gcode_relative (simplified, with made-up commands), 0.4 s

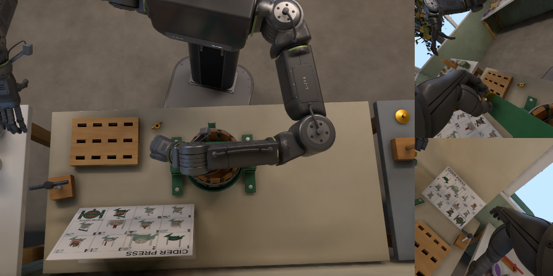R 433 -399 1140, 10 4 -99, 94 34 10, 81, tips 13 -31 89, 18 110 90, 3 111 91, -10 111 88, -26 106 69. L 443 -15 1066, -1 0 -100, 21 98 0, 13, tips 12 -25 104, 20 -50 105, 5 -53 105, -8 -36 47, -18 -35 43. Base. Camera 591 137 2048, -20 -5 -98, -23 97 0

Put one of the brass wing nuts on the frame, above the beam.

T2 G91 G1 X0.0 Y0.0 Z0.0 A0.0 B0.0 C0.0 S26.0
T2 M100 (thumb) -1.1 20.5 4.2
T2 M100 (index) 0.9 -13.8 1.7
T2 M100 (middle) 0.1 -14.5 2.7
T2 M100 (ring) 0.1 0.8 1.9
T2 M100 (little) -0.5 -0.7 1.1
